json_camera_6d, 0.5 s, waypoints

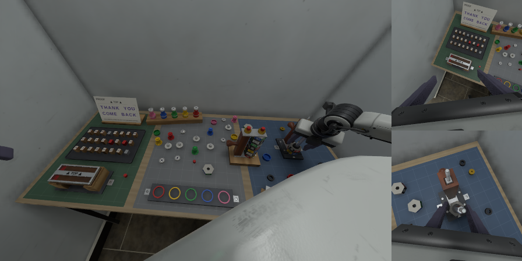R 470 63 602, 21 39 90, 83 42 -38, 56. L -442 67 238, -16 37 92, 91 -32 28, 128. Base. Head -25 48. Camera 1359, 0 -67 -74
{"right": {"position": [0.470, 0.063, 0.602], "rotation": [0.521, -0.821, 0.233, 0.826, 0.417, -0.379], "gripper": 0.056}, "left": {"position": [-0.442, 0.067, 0.238], "rotation": [-0.393, -0.874, 0.286, 0.906, -0.315, 0.282], "gripper": 0.128}, "base": [0.000, 0.000, 0.000], "head": [-0.438, 0.837]}

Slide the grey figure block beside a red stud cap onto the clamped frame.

{"right": {"position": [0.442, 0.005, 0.528], "rotation": [0.518, -0.822, 0.237, 0.828, 0.412, -0.380], "gripper": 0.056}, "left": {"position": [-0.442, 0.067, 0.238], "rotation": [-0.388, -0.875, 0.288, 0.909, -0.311, 0.279], "gripper": 0.128}, "base": [-0.001, 0.000, 0.000], "head": [-0.437, 0.837]}
